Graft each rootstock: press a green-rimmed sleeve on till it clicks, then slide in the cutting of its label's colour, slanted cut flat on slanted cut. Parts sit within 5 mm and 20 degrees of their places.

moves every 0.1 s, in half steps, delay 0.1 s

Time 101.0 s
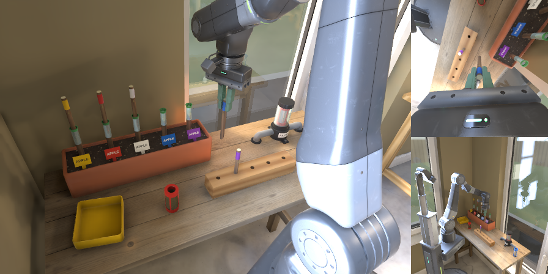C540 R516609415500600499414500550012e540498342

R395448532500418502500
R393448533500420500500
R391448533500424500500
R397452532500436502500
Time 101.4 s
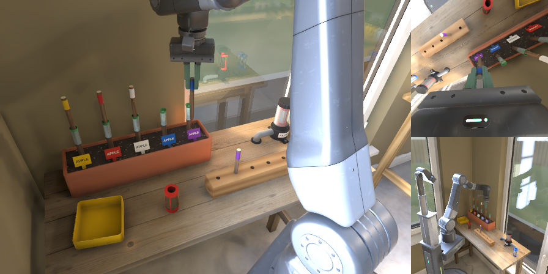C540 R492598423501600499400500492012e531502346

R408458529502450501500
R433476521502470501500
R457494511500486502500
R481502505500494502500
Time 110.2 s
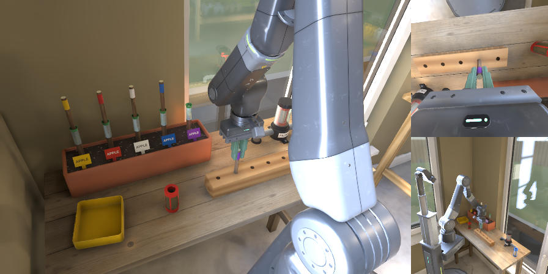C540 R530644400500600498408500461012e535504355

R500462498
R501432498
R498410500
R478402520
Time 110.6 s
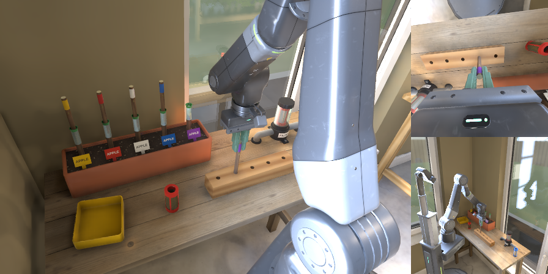C540 R530633400500600498408500461012e538501349

R457404542
R441412560500500500500
R433420568502498500500
R429426571
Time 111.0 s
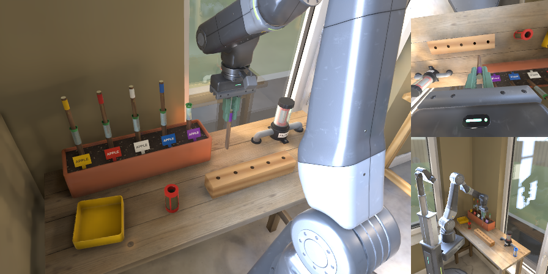C540 R520613410500600499408500461012e541497340

R429426571
R429426569500498502500
R429428569
R432440566502500501500
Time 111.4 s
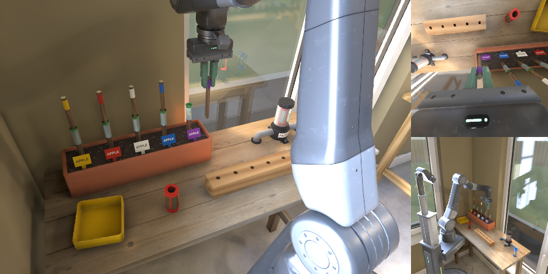C540 R504597426500600499409500460012e536500346

R439456561
R457486542
R477510522
R491512506
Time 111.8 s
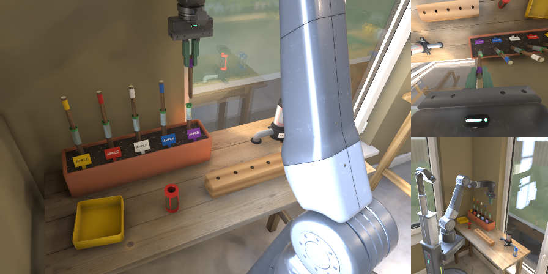C540 R493590437500600500408500460012e529506354

hold
hold
hold
hold
hold
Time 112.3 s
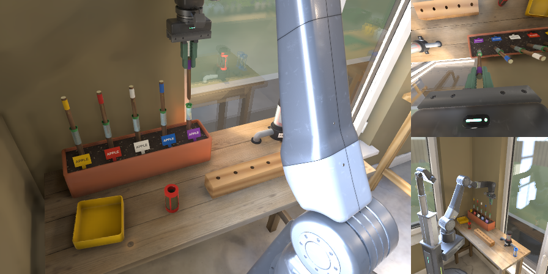C540 R492591438500600500408500460012e528507356

R503500497
hold
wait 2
R499510496
R499522496
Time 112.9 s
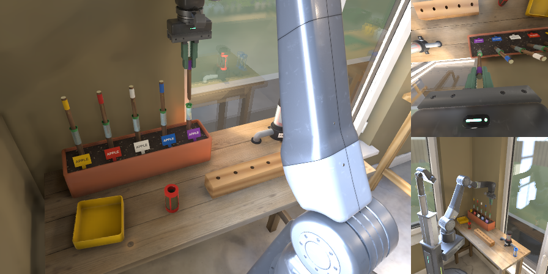C540 R493592438500600500408500460012e528507356

R500532498
R500534498
R501532496
R502526493
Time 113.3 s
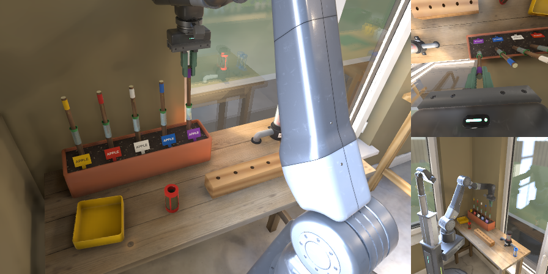C540 R492599438500600500408500460012e527508357

R501522496
R501522498
R501518498
R500512498500500500500
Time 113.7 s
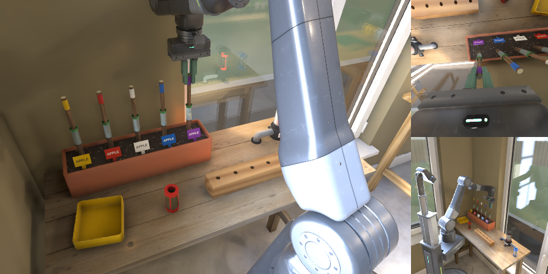C540 R492604437500600500408500460012e526509358

R500510498
R501508498
R501504498
hold
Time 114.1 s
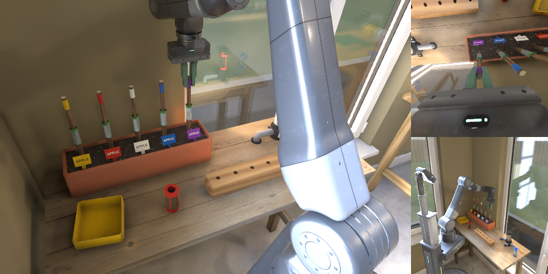C540 R492606437500600500408500460012e525509359

hold
R501498498
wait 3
R501498498500500500518
hold
hold
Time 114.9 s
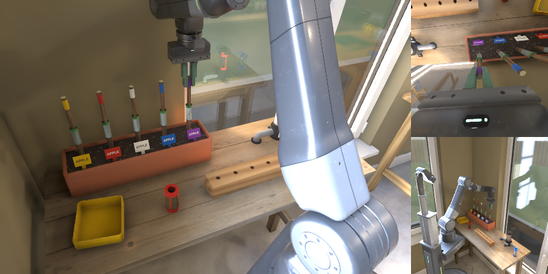C540 R492606437500600500408500460012e525509359

hold
hold
hold
R500494498
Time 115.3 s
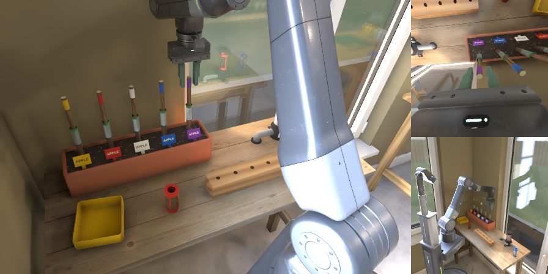C540 R492606437500600500408500460030e525509359

R500482498
R502462493500500500530
R507436486
R513422470
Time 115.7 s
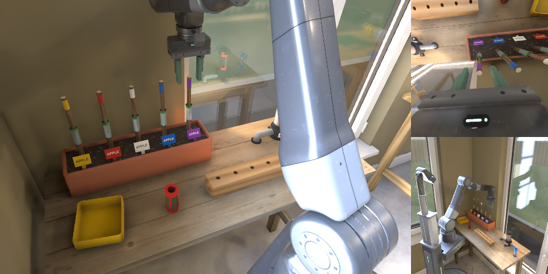C540 R493601437500600500408500460060e526508358

R526422440
R535430419
R537440417
R530460429
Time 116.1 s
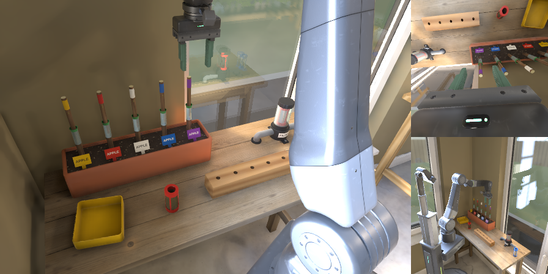C540 R498585424500600500408500460060e534500345

R520482450
R513496470
R507500486
hold
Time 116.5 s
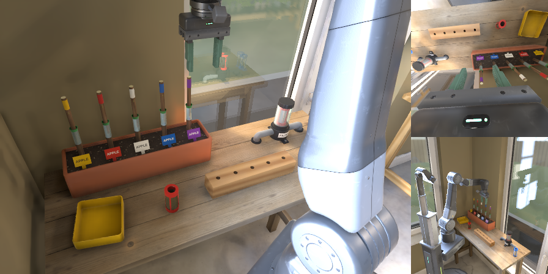C540 R502581414500600500408500460060e541496334

hold
hold
hold
hold
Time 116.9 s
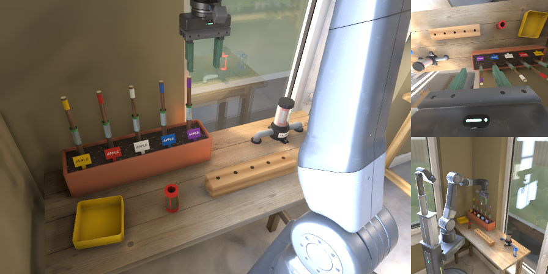C540 R502581414500600500408500460060e541496334

hold
hold
hold
hold
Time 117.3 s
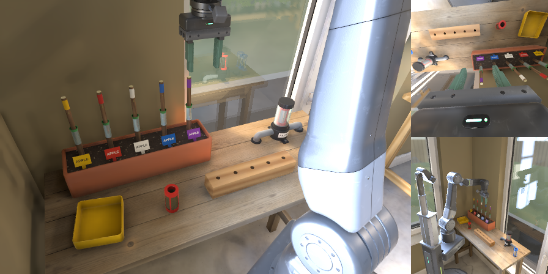C540 R502581414500600500408500460060e541496334

done
